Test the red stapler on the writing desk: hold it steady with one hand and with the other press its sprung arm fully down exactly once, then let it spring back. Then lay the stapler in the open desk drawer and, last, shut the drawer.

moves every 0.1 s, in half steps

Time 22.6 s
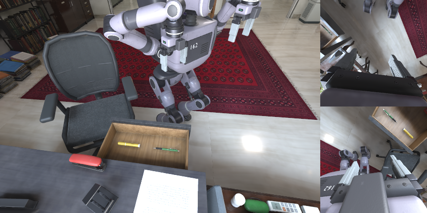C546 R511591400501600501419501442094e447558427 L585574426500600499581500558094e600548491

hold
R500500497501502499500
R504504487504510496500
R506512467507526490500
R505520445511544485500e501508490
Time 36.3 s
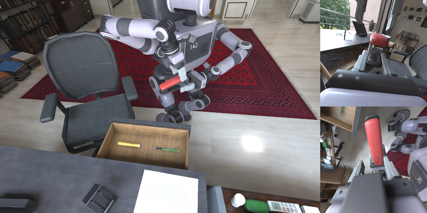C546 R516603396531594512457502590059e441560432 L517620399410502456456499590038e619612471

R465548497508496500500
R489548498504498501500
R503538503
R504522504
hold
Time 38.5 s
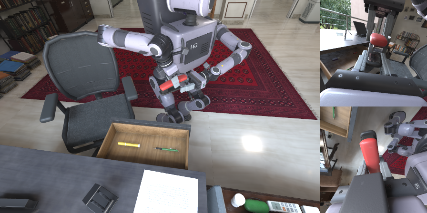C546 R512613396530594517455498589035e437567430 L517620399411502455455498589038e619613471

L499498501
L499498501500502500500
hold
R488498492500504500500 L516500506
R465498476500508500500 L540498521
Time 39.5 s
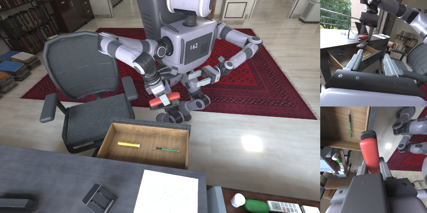C546 R500623374534594509478498597035e436574427 L538618410411502455455498589061e638610482

R470556399497532500500 L562492533
R470558399499532501500 L543498524
R470558399499532501500 L520498510
R473558402497530500500
R475566406497528500500
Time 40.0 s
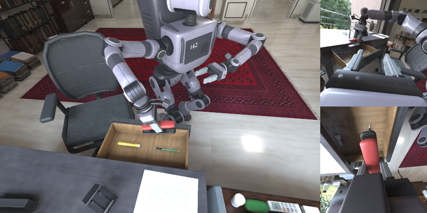C546 R491639349534594499505499600035e443577416 L545617413410502455455498590061e646608488

R481578426499522499500
R490596452499514499500
R496606478499508499500
R502606491
R503598497
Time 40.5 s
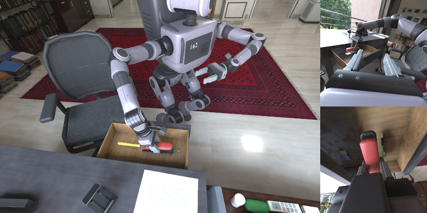C546 R489665340534594496515499599035e450585407 L545617413410502455455498589061e646608488

R503584500
R503566500500502500500
R503548500
R501528499
R501512501
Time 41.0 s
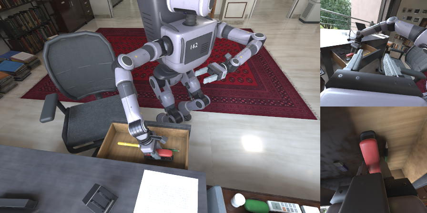C546 R489678340533594495516500599035e454591404 L545617414410502456455499590061e646608488

L500500500
hold
hold
R500506500499500499523
hold
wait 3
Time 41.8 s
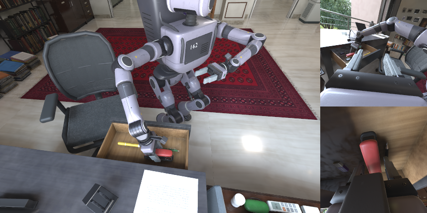C546 R489679340534594494516500599058e453591404 L545617413410502456455498590061e646608488

hold
R500480500
R499444501497498503500
R499410501496496504500
R497394503496496504500
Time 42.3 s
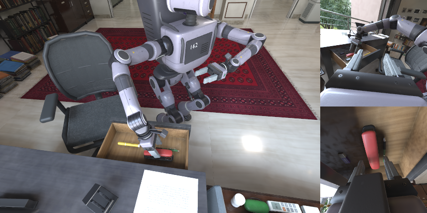C546 R489666340532594493514503599058e451586406 L545617413410502456456499590061e646608488

R489400512495494506493e465470535
R480420528492492506500e444496546
R473436541490492507483e430526552
R473460544493494507500
R479482540493494507500e455526540
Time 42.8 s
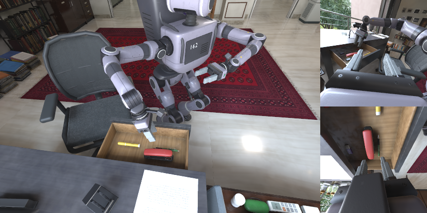C546 R484648348528595488508510599041e437587418 L545617413410502456456498590061e646608488

R480498539495494506500e470496535
R480500539495494506500e480468536
R479498540495496506490e489444539
R470502556493494507500e490428556
R458504578489490509490e486420580
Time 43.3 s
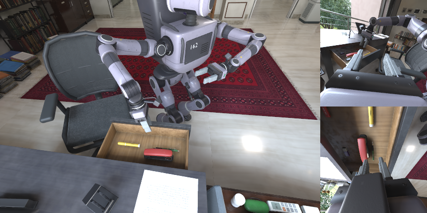C546 R478649361523596483501517599021e432578429 L545617413410502456456498590061e646608488

R450504595486488509500e486424598
R447506598488488510490
R446508600486488512500
R447508598486486512495
R450516595486486512500
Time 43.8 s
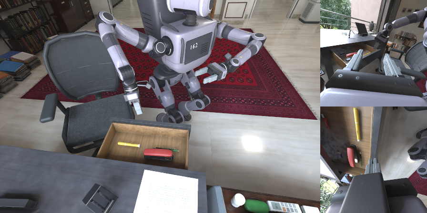C546 R465650386517595472488530595002e430562456 L545617413410502456456498590061e646608488

R453532587486488512495
R464552565488490510500
R480564536491492510500
R489572515492492509500
R496572507495494506500e481530453
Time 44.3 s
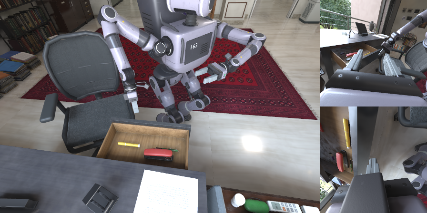C546 R458665398511593464477538590000e433557461 L545617413410502456455498590061e646608488

R500568503494494503500
R500542497
hold
R499500499
hold
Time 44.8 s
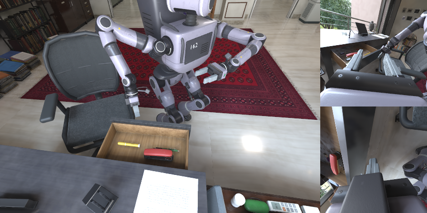C546 R459672399511592463475539589000e427566458 L545617413410502455455499590061e646608488

R498500493
R496500472
R491500445
R488500421
R486498406
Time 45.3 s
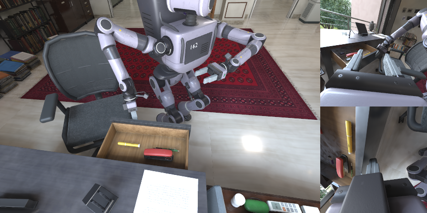C546 R457672387511592463475538589000e429566450 L545617413410502455455499590061e646608488

R487498399
R484498390
R486498394
R486496394
R486496394
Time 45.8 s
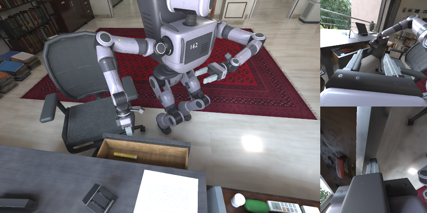C546 R452672359511593464475538589000e428577437 L545617413410502455455498589061e646608488

R486496394
R484496396
R486496397
R486496409
R487496420
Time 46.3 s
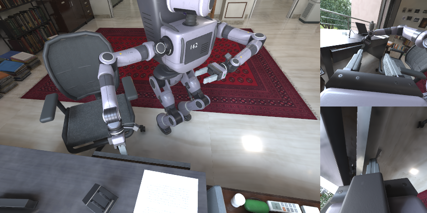C546 R449672335511593464475538589000e430597424 L545617413411502455455498589061e646608488

R490498437
R492498452
R495498473
hold
hold
hold
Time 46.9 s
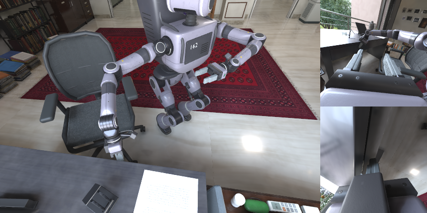C546 R448672327511592463474539589000e435608418 L545617413410502455455498590061e646608488

R498498493
R497498489
R498498490
hold
hold
